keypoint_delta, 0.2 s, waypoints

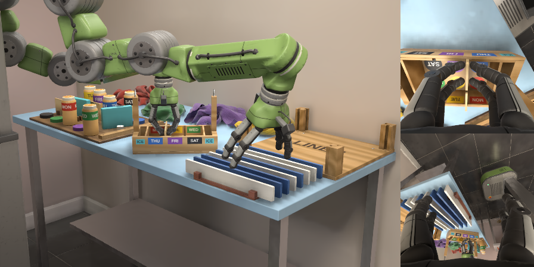R 132 375 1151, -16 94 31, -89 0 -46, 126, tips 18 -74 147, 18 74 147, -18 74 147, -18 -74 147. L -116 461 1665, 2 100 1, -100 2 -3, 8, tips 18 12 146, 18 -12 146, -18 -12 146, -18 12 146. Base. Camera 532, 0 27 96, 100 0 0

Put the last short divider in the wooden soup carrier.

R500500500m500500500 L500500500496500500505499500t500501500i500498500m500498500r500503500 B500500500
